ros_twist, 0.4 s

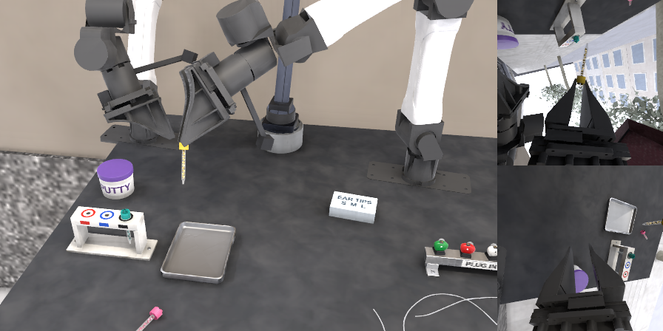R 220 -162 118, 26 45 -86, 80 40 45, 30. L 327 -82 174, 69 -62 -37, 72 56 42, 14. Camera 1012 219 599, -81 -23 -54, -28 96 0

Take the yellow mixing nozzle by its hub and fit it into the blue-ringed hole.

right_twist: {linear: {x: -0.002, y: -0.002, z: -0.001}, angular: {x: 0.00, y: 0.00, z: -0.01}}
right_gripper: {position: 0.030}
left_twist: {linear: {x: 0.130, y: -0.172, z: 0.023}, angular: {x: -0.08, y: 0.72, z: -0.10}}
left_gripper: {position: 0.004}
